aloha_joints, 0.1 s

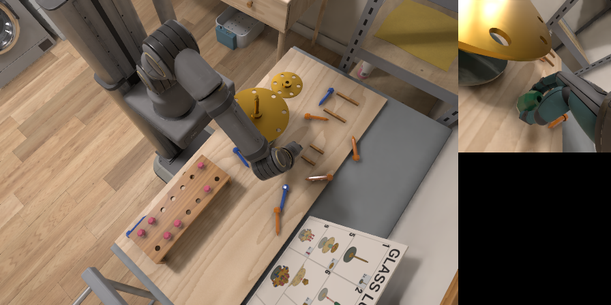R joints 12 31 7 101 43 55 -114, 478 63 43, 0 0 -100, 16 99 0, 34, tips 13 15 104, 20 61 105, 6 62 105. Torso joints 524. Base. Camera 573 -227 804, -30 24 -92, 77 64 -8
[0.205, 0.542, 0.119, 1.762, 0.742, 0.956, -1.993, 0.43, 0.013, 0.015, 0.104, 0.020, 0.061, 0.105, 0.006, 0.062, 0.105, 0.524, 0.000, 0.000, 0.000]

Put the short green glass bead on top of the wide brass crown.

[0.204, 0.539, 0.119, 1.763, 0.741, 0.957, -1.991, 0.25, 0.013, 0.026, 0.102, 0.019, 0.056, 0.104, 0.006, 0.055, 0.104, 0.524, 0.000, 0.000, 0.000]
